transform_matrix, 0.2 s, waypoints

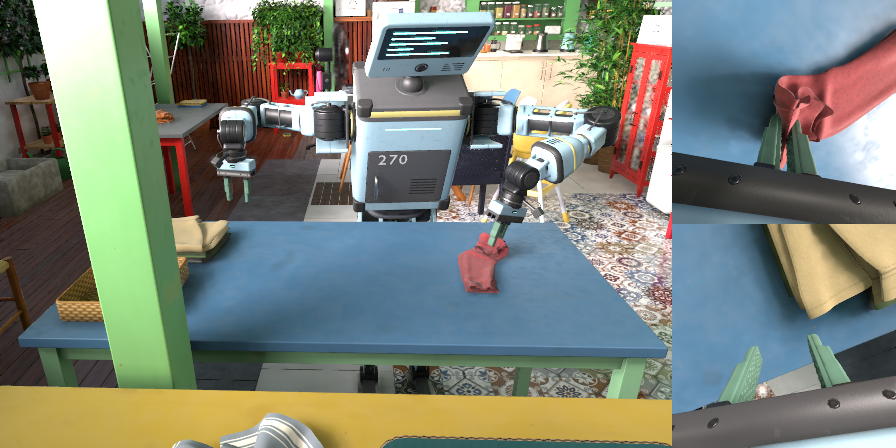R 160 -545 129, 1 -1 -100, -30 -95 0, 52. L 352 217 37, 3 -29 -96, 45 -85 27, 8. Base. Camera 1696 -282 663, -92 3 -38, 3 100 -2
right matrix: 0.952 -0.305 0.012 0.160 -0.305 -0.952 -0.008 -0.545 0.013 0.004 -1.000 0.129; gripper: 0.052
left matrix: 0.893 0.449 0.031 0.352 0.438 -0.851 -0.290 0.217 -0.104 0.272 -0.957 0.037; gripper: 0.008
base: 0.000 0.000 0.000

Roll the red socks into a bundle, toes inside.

right matrix: 0.952 -0.305 0.011 0.160 -0.305 -0.952 -0.008 -0.545 0.013 0.004 -1.000 0.129
left matrix: 0.873 0.488 0.003 0.354 0.471 -0.839 -0.272 0.215 -0.130 0.239 -0.962 0.042; gripper: 0.007
